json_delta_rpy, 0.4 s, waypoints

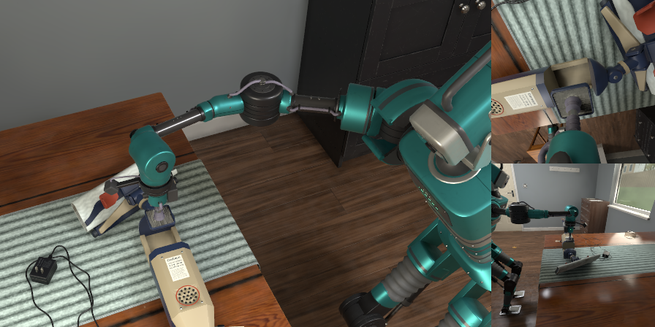R 589 -272 129, 0 1 -100, -5 -100 -1, 0. Camera 839 623 1248, -31 -62 -72, -91 41 4

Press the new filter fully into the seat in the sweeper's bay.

{"arm": {"position": {"x": 4.4, "y": -1.7, "z": -24.3}, "rotation": {"roll": -0.6, "pitch": -0.3, "yaw": 0.6}}}
